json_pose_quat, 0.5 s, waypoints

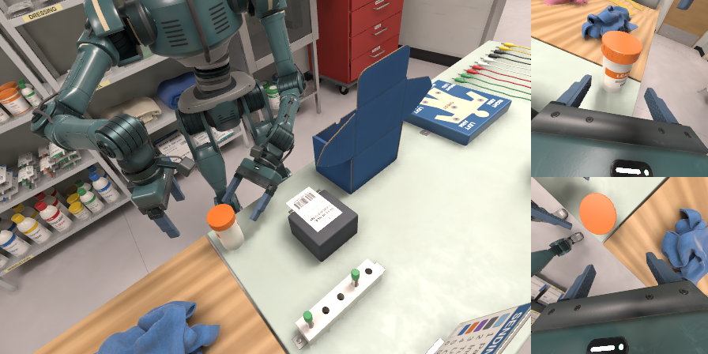R 544 -211 975, 1 0 -100, 97 -25 1, 90. L 504 -81 868, 44 -80 -41, -87 -49 0, 94. Base. Camera 993 -72 1414, -71 11 -70, 34 92 -20
{"right": {"position": [0.544, -0.211, 0.975], "rotation": [0.001, 0.791, 0.612, 0.003], "gripper": 0.090}, "left": {"position": [0.504, -0.081, 0.868], "rotation": [0.276, 0.725, -0.425, 0.467], "gripper": 0.094}, "base": [0.000, 0.000, 0.000]}

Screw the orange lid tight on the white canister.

{"left": {"position": [0.535, -0.116, 0.838], "rotation": [0.276, 0.725, -0.424, 0.467], "gripper": 0.090}}
